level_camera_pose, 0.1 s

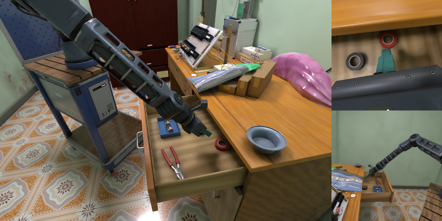R 144 474 511, 67 73 11, 26 -9 -96, 0. Camera 562, -4 56 83, 100 6 0
R536618378567573511526491404000

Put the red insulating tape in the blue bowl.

R543624378572569513519499402000
